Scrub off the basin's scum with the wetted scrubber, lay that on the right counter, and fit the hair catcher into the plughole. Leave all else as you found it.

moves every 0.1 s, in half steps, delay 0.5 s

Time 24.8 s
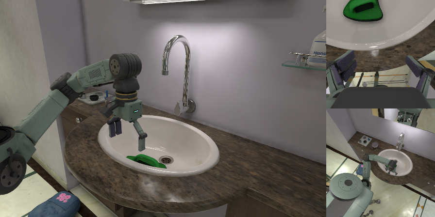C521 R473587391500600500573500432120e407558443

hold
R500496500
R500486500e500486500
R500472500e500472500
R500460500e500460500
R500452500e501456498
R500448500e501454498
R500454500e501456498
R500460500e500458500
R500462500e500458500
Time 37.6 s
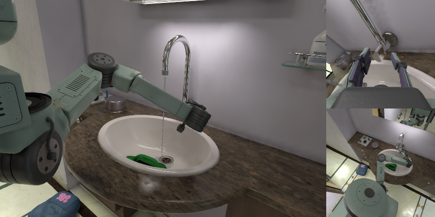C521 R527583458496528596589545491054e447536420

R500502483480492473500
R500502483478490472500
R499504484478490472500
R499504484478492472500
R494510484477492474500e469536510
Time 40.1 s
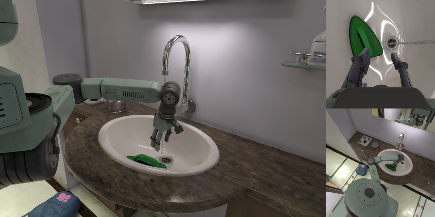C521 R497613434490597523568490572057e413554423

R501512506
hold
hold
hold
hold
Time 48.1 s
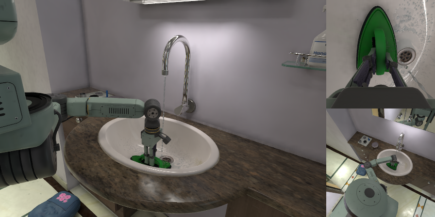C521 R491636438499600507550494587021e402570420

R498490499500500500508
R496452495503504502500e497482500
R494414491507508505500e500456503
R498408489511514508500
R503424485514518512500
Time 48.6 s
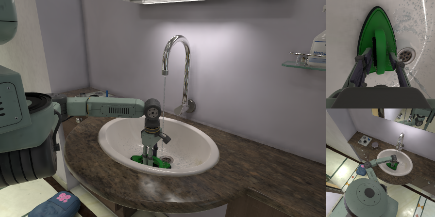C521 R491635438499600507550494587046e402569420

R511442481517522514500
R514456476521526515500
R517462475521528515500
R517462475520528517500
R518462478520526517500e541426497
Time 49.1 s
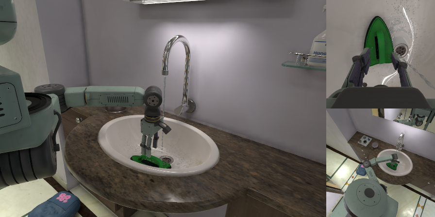C521 R491617435495599515558491581054e404558420

R519462479521526515500e545420492
R520464485521526515500
R526464491522528518500
R532464503522528518500
R535464510521526515500
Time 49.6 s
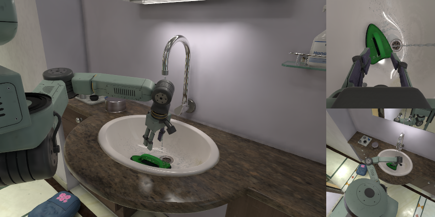C521 R495606429487592536578487561054e414543421

R539466518521526515500e541480494
R542468524521528515500e539490496
R544468528521528515500e536484494
R546464528523528516500e536476491
R546466528523526516500
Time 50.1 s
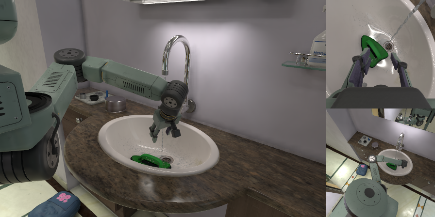C521 R503596428486581557592489537054e426530419

R545468527521526515500
R544468528521528515500e522490493
R540470526521528515500e515496496
R536476525523526516500e512504501
R530480524523524519500e512510504
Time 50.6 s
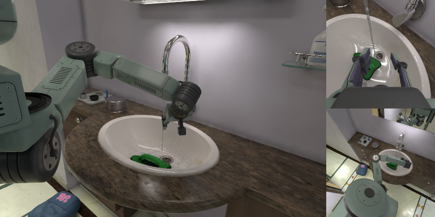C521 R515587435492566575599499512054e436525417

R521488522523516523500e520504499
R514492522523510526500
R508496520525508527500
R502502518524508529500
R500504517524508529500
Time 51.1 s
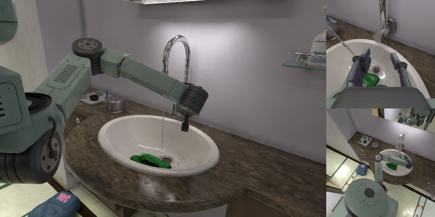C521 R525580442503549587598515489054e441524416

R500504517522508528500
R500504517524508529500
R500504517525506527500
R501506523523506526500
R502506528520506524500
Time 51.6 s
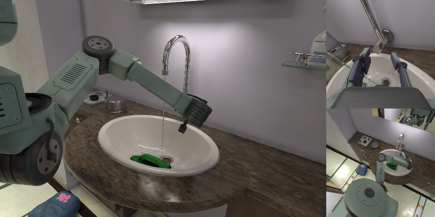C521 R527579448500529596589543487054e449522414

R500504542511504515500e502508504
R501504554504502505496e484518516
R500504556e478520517
R502504543
R501502520
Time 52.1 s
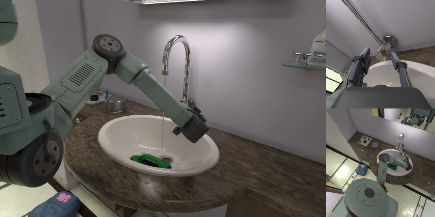C521 R527581454502508600575566494054e457521411

R500500507
hold
R500500500500500500466
hold
hold
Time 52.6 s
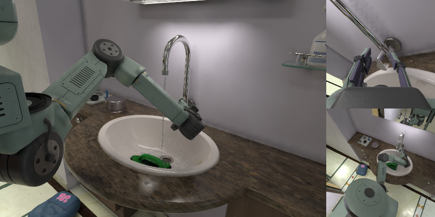C521 R527581465502506600573568494050e454524414

hold
hold
hold
hold
hold
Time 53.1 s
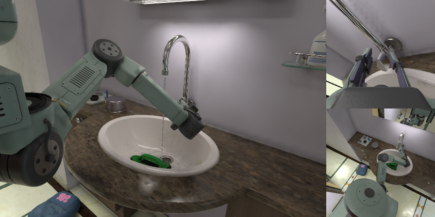C521 R527581465502506600573568494038e453524414

hold
hold
R499498502500500497500
R496496502491500489500
R493494507483498478500e459508513
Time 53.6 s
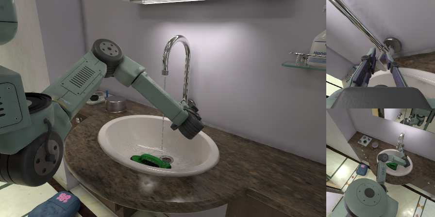C521 R527581465503506600573568494025e453524414

R489492509480496473500e446522521
R488492511480496473500e446518518
R488494511480498473500
R486496512480498473500
R486498512480496473500e449524513
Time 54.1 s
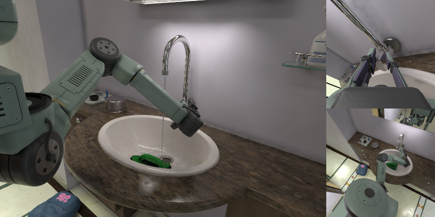C521 R527581465504513599577562488025e449524415

R486500512480496473500e446542518
R485502514480496473500e448538515
R485504514480496473500
R485506514477496474500
R486508512478496475500
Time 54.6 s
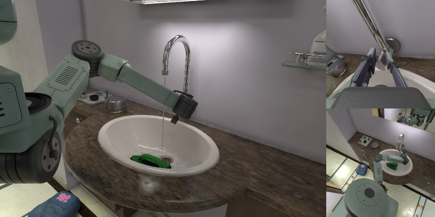C521 R525579467510532594590538478025e434527418

R490508510486496485500
hold
R497510505498496499500
hold
hold
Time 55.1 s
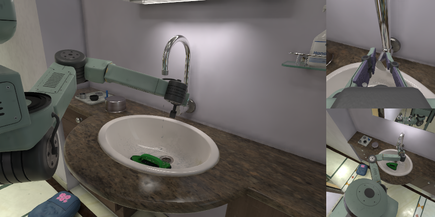C521 R522578470519546587596511473025e421534420

hold
hold
hold
hold
hold
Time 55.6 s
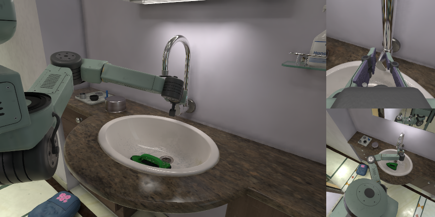C521 R521578470520547586596509473025e420534420

hold
hold
hold
R495510504498496499531
R496508502
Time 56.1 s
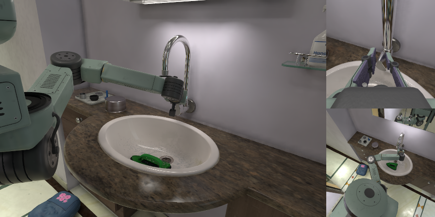C521 R521578470520547586596509473025e420534420

hold
R500502500
hold
R499496492
R491484467491488496500
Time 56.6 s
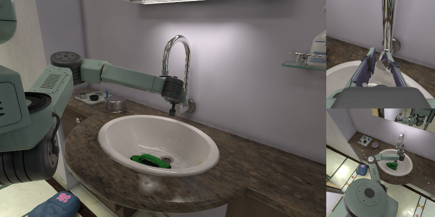C521 R521578470519548586596508474032e420535420

R484476440481478492500
R483490437477474491500
R481514443475472490500
R481534455475470490500
R480544459477470491500e519534511
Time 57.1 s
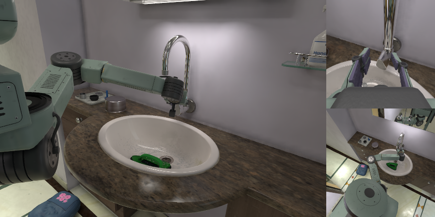C521 R520577467517550585597506478056e420534420

R480548459477472491500e515536510
R480548459477472491500e511516505
R480548459475472490500e507498500
R482546460475472490500e504504501
R480546462475472490500e500502500
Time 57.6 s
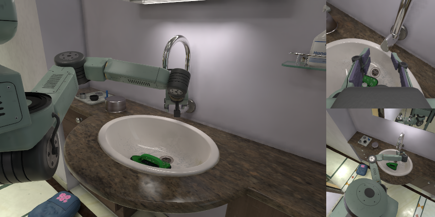C521 R515581453502566575600495503056e425536421

R481546465477472491500e497502500
R480544469477472491500e492516504
R478546472475472490500e487528505
R477544481475474490500e480510501
R476542488475474490500e477504498
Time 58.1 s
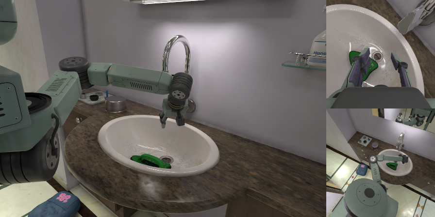C521 R510594442491581558595489530056e426539422

R477540494477472491500e474520502
R476542500477472491500
R475540507477474491500
R474540509476472488500
R474540509476472488500
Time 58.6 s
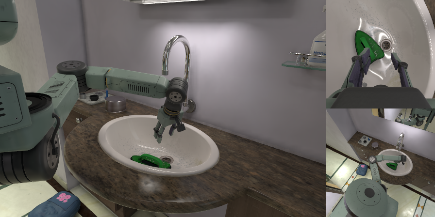C521 R504605436487592536583490555056e422542422

R474540509477472491500
R476540510477474491500
R479536509480476491500
R485524507487484494500
R494508501
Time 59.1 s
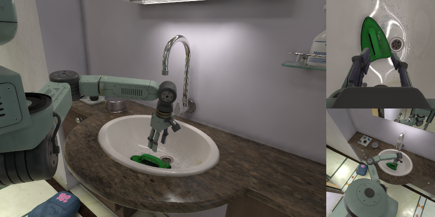C521 R497617437490599511564498577056e413552422

hold
hold
R498522499497500505490
R496546495493500510500
R496552495493500510500
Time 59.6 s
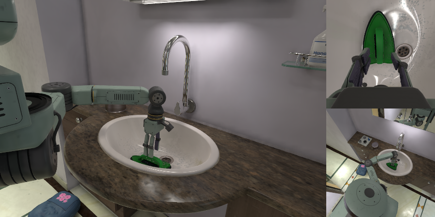C521 R492624439495600495550506586056e407560421

R498542496495500507500
R498532496
R497528498
R497518498
hold
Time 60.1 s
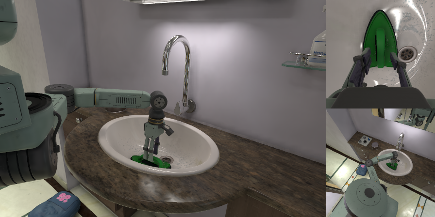C521 R492632438490599492550512586046e410563422

hold
R500498500500500500460
R500500500500500500460
R500500500500500500460
R500500500500500500460
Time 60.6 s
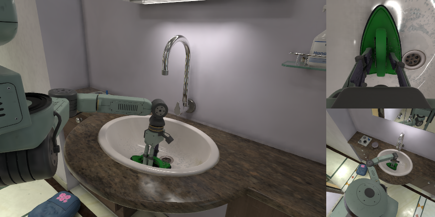C521 R491638437489599491550513586046e411566422

hold
hold
hold
hold
hold
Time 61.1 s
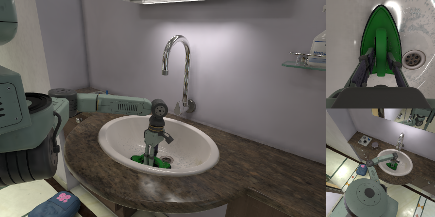C521 R491637437489599491550513586026e411566422

hold
hold
hold
Re502486501
Re507460505
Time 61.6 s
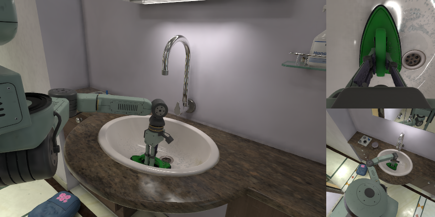C521 R491637437489599491550513586020e411566422

R500500500e510444502
Re513450502
hold
Re503484500
hold
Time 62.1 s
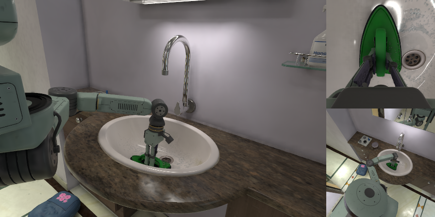C521 R491638437489599491550513586019e411562422

hold
hold
hold
R507484500499510492500
R514470500499520484500
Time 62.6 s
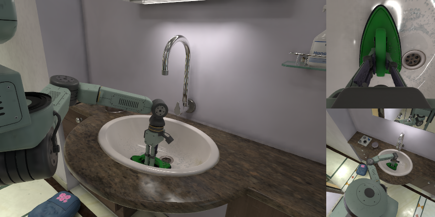C521 R491638437489599491550513586019e413554423

R523472494498526479500
R532484489498526479500
R536492487498526479500
R539492486497526476500
R535492485497526476500
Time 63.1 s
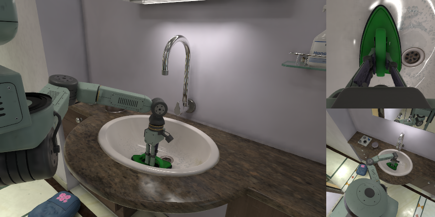C521 R493634438494599491556511582019e411554422

R535492485499526477500
R536492487499526477500
R538492485498526479500
R536492487496526478500
R536494487497526476500
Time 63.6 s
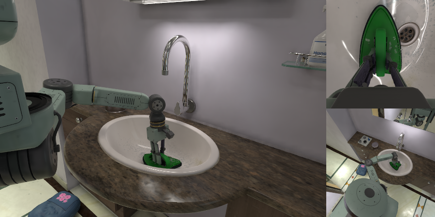C521 R502631434512599488576498565019e407558421

R536492487499526477500
R536492484498526479500
R533496484498524482500
R530500485500518483500
R526508484500510490500
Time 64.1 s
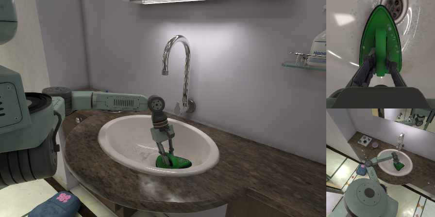C521 R512629430529594481588482545019e407566421

R523512485
R514510490
R505504496
hold
hold
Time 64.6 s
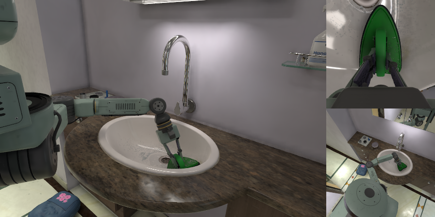C521 R521629426539588474591468528019e409573421

hold
hold
hold
R501504498
R507518493
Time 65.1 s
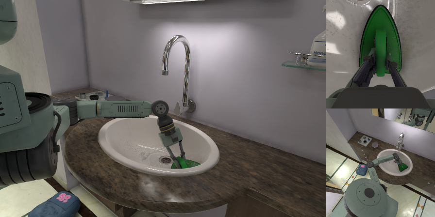C521 R523630425539588474591468528019e410574421

R514528498501496498500
R517526517507488493500
R517522534514480490500
R514516546515474489500
R510512549511470488500
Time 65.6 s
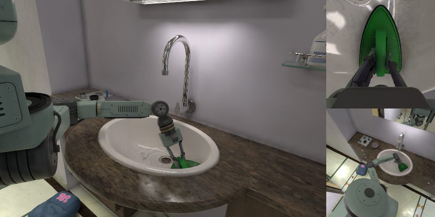C521 R523632424539588474591468528020e411574421

R506508551511468488500
R503506551508472489500
R499506553504470491500
R499508536501478498500
R505516496498498510500
